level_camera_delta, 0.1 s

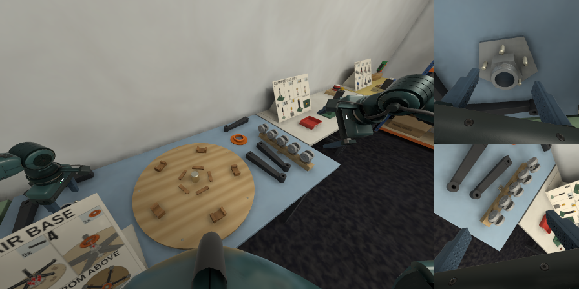R 366 272 411, -2 78 62, -3 -62 78, 110. L -520 468 262, -20 98 -4, 16 -1 -99, 77. Base. Camera 581, 0 64 77, 100 0 0

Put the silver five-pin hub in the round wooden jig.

R500500500 L473516492500504501500 B500500500
